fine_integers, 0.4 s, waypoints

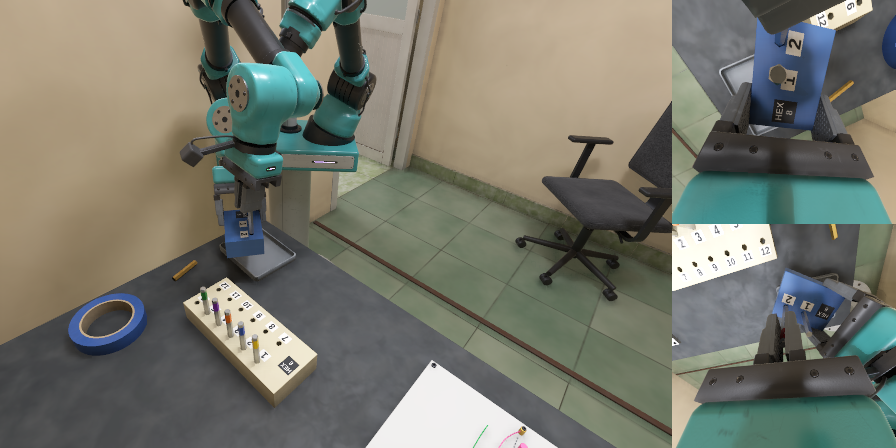R 727 -53 187, 7 -15 -99, -76 -65 5, 7. L 663 -78 108, 50 9 -86, 18 -98 1, 70. Camera 1277 34 542, -80 11 -59, 8 99 7
72682,-5309,18695,27491,-12635,1901,732,66293,-7795,10802,-29776,-2758,-8126,6986

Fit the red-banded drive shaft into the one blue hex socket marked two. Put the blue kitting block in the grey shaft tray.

72692,-5238,18044,27537,-12540,1906,0,66273,-7810,10907,-29751,-2675,-8193,5992
